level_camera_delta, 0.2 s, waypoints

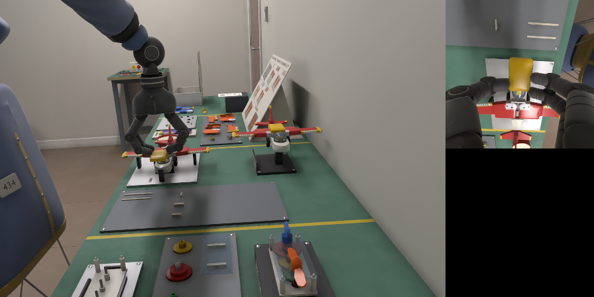R -189 320 954, -1 100 -1, -100 -1 -1, 34, tips 0 -29 159, 15 27 160, -15 27 160. Base. Camera 398, -2 32 95, 100 6 0

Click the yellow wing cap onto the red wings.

R499498557501500500485t500509496i500493497m500492497 B500500500
